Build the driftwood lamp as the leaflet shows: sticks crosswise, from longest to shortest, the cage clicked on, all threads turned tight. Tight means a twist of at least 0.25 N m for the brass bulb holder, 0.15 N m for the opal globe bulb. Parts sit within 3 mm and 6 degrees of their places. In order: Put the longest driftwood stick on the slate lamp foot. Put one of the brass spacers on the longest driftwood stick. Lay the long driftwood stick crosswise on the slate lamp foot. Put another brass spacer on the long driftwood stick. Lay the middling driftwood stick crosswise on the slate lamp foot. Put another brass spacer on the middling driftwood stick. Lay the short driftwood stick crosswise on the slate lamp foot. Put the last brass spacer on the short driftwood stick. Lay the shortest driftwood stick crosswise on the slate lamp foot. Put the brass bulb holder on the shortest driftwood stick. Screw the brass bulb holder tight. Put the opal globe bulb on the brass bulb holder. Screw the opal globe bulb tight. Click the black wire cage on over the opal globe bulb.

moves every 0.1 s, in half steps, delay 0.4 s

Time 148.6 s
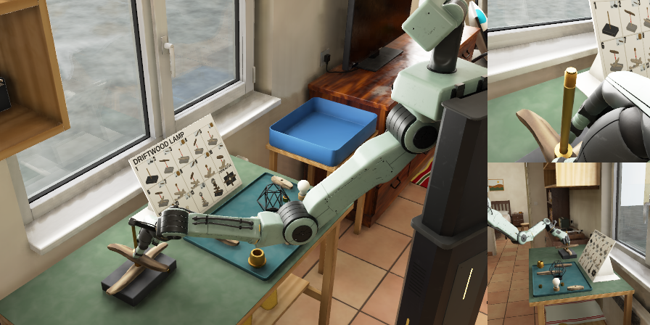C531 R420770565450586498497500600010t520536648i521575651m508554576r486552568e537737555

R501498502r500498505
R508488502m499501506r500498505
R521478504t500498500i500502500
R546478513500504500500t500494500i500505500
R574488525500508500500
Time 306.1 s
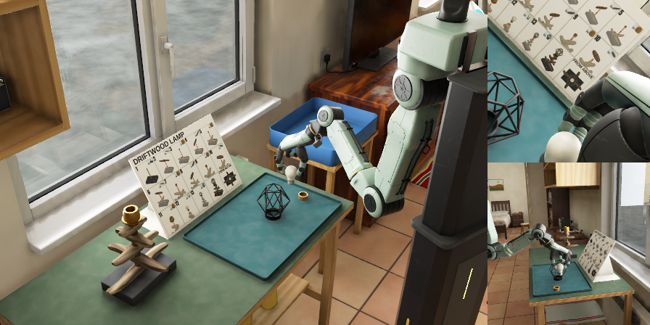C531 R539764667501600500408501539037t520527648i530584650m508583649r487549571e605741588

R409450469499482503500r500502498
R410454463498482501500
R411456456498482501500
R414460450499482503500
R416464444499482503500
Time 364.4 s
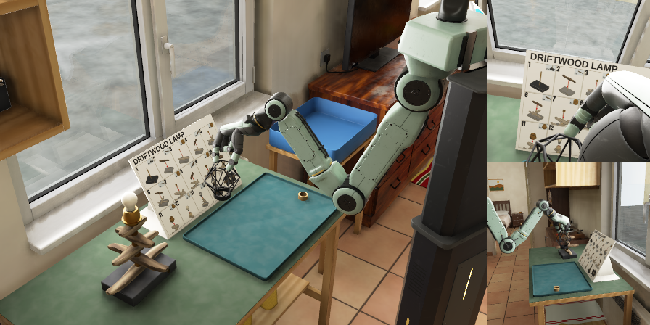C531 R480724617467589470434501575027t519523649i520585650m508553577r486551568e580736587

R422440455500490500500
R423440454501490502500
R423440454499490503500
R423440454499490503500
R423440454501490502500
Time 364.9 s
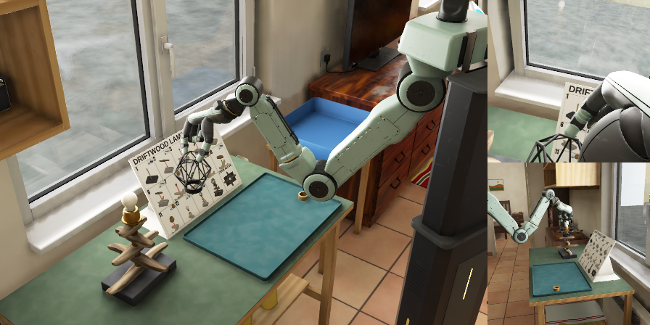C531 R459708603470589466426501568028t519523649i520585650m508554576r486551568e557725589

R423440454501490502500
R424442455499490503500
R432446460499490503500
R451458470
R470474483499498503500
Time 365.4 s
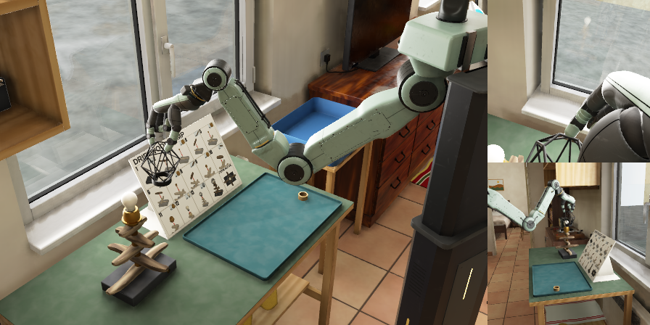C531 R439694591474590464421501561028t520523649i520585650m508554576r486552567e537708586

R486488492t500511498i501489498
R497498499t500505499i501495499
R501504502500500500500t499494502i499507502m500498514r500497512
Rt499496502i499505502
Rt499499502i499503502r500498510
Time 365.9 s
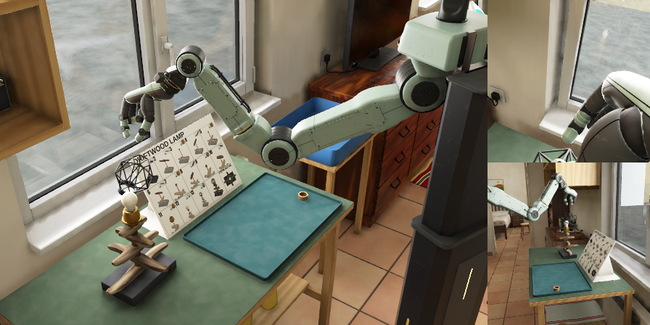C531 R423681581476589462416501555011t521534647i521575648m508554576r486552567e525693583

Rt500504501
Rt499506500i500496500m500501501
Rt500506500i501496500
Rt500505500i501496500
Rt500504500i500496500
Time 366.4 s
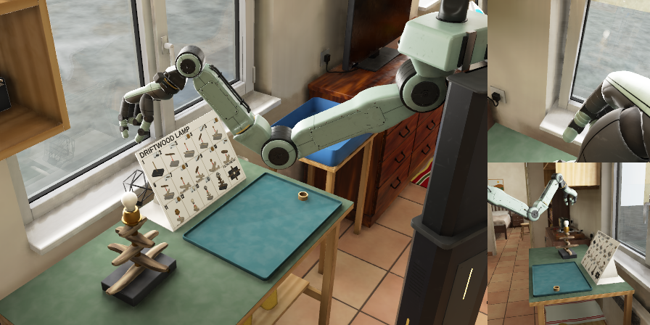C531 R423681581476589462416501555014t520532648i521579650m508552589r486549579e525693583

Rt500504500i500496500
Rt500505500i500496500
Rt500505500i501496500
Rt500505500i501496500
Rt500505500i501496500
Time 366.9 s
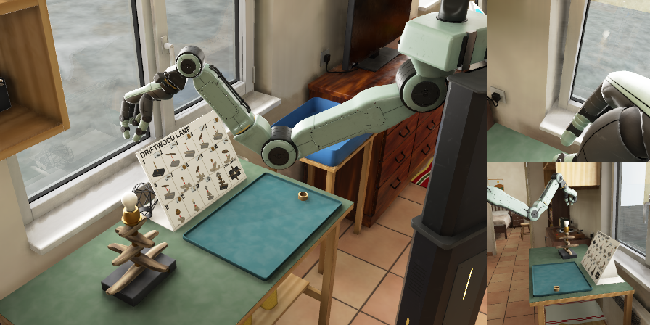C531 R423681581476589462416501555003t520541649i521572650m508553590r486549579e525693583

Rt500505500i500496500
Ri500496500 B504500500
Rt500503499i500497499 B514500500
Rt500508497i501492497m500500498r500500498 B527500500
Rt500506498i501495498m500499496r500500496 B539500500
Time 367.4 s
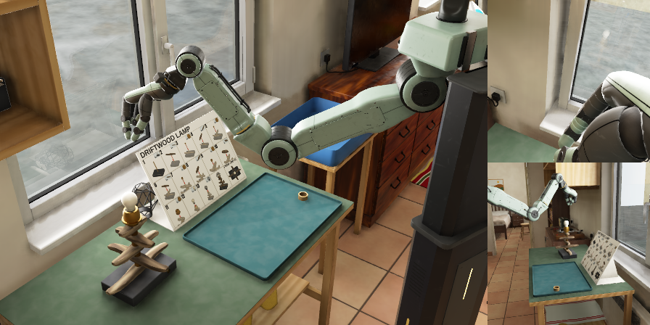C531 R423681581476589462416501555000t520548649i522566650m508553590r486549579e525693583

R494504510 B546500501
Rm500500496r500500497 B547500501
Rt500504498m500500497r500501497 B542500500
Rm500501497r500501498 B533500500
Ri500496499 B520500500
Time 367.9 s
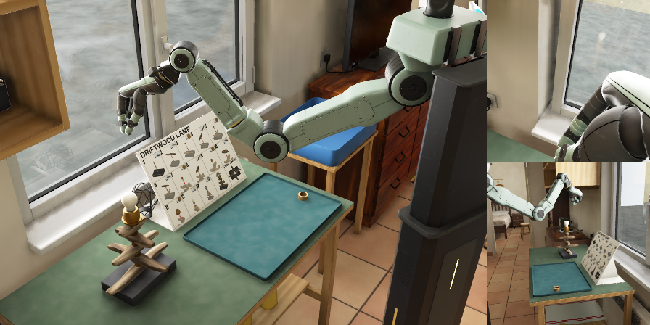C531 R418681590476589462416500555000t519550649i522564650m508552588r486549577e519693592

Rt500504499
Ri501497499
hold
hold
hold
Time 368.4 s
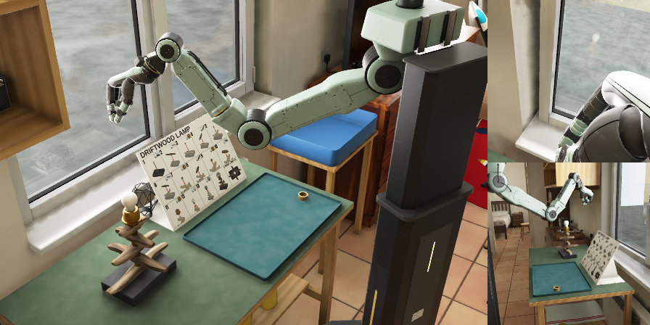C531 R406682609476589462416501555000t519549648i522565650m508553583r486550573e509692609

hold
hold
hold
hold
hold
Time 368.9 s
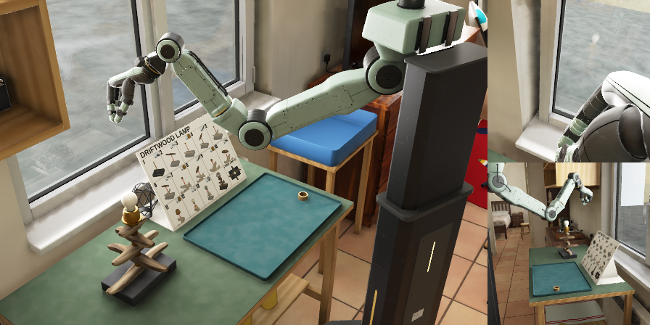C531 R407681608476589462416501555000t519550648i523565650m508553583r486550573e509693609

R499504503
R500512500e500512500
R502526499t500503498e500528500
R502540499e500540500
R500552500t500503499e504548500
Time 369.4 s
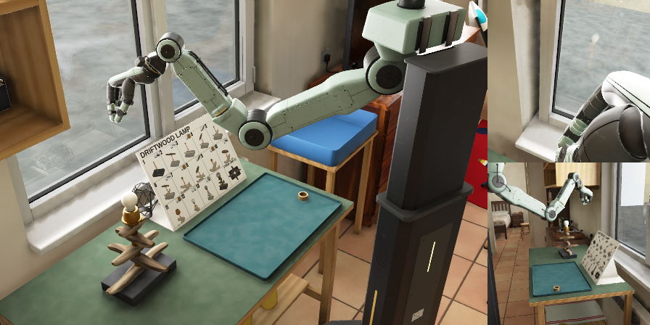C531 R407681608476589462416501555000t519550648i523565650m508553583r486550573e509693609

R498548501e503544501
R500540500e500540500
R500536500i500498500e498538501
R500540500e500540500
R500538500e500538500
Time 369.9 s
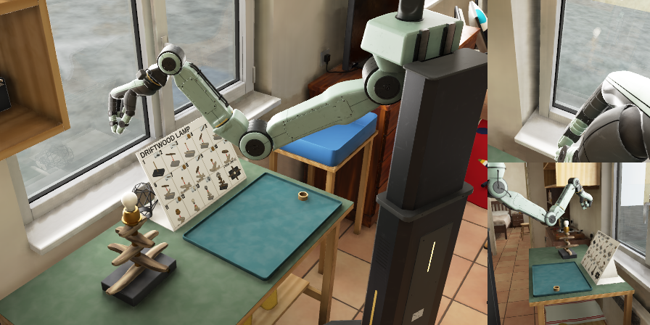C531 R407690608476589462416501555000t519549648i523565650m508553583r486550573e509701609

R501534502e498536501
R503524501i501497499e494530501
hold
hold
hold
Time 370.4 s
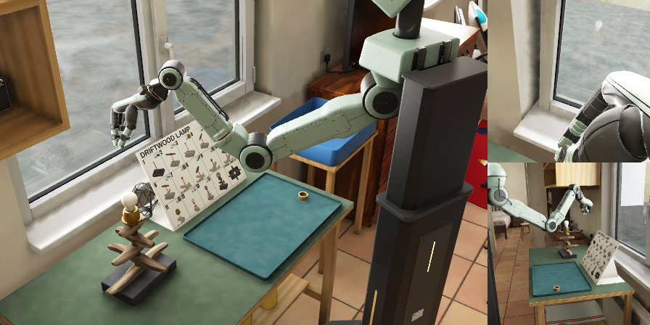C531 R407702608476589462416501555000t519549648i522565651m508553583r486550573e509712609

hold
hold
R498506501503498498500t500502499i500498499
R498512504506496494500t500491501i499509501m500500502r500500501
R497522506512490489500t499472502i497526502m500500505r500499504
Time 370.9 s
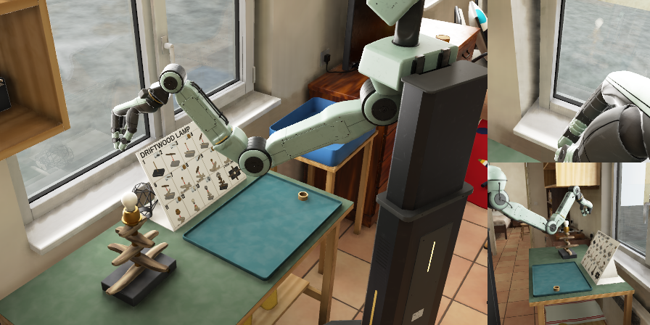C531 R407704608476589462416501555000t519549648i523565650m508553583r486550573e509716609

R496532509518486483500t500464501i497531501m500500506r500499506
R495538512521486481500t500469499i498527499m500500503
R495540512524484482500t501483498i499516498m500500502
R496540509525482483500t500494499
R496540509525482483500
